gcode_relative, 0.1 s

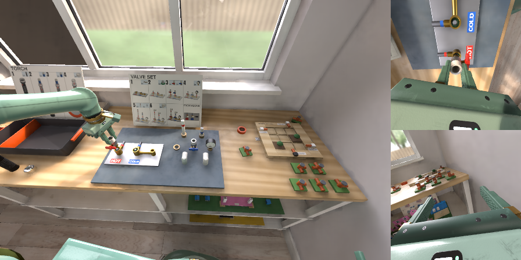R 237 -531 30, 98 -20 -7, -20 -98 -3, 110. L 474 459 125, 0 -1 -100, -99 13 0, 25. Camera 145 14 596, 69 12 -71, 18 -98 0

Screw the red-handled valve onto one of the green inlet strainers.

T2 G91 G1 X-0.3 Y0.0 Z-1.9 A0.0 B0.0 C0.0 S14.6
